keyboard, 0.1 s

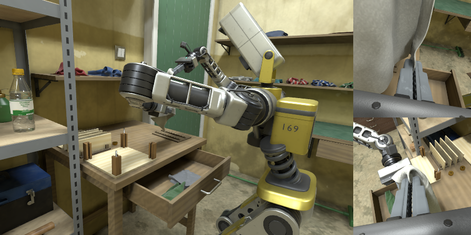R -16 1 988, -65 53 -54, -64 1 77, 4. L -29 176 924, 55 33 77, 81 3 -59, 2. Base. Camera 1182, 1 22 98, 100 -6 0

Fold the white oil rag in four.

R> d1 f1 e2 z3 L> a4 r2 s3 j1 x2
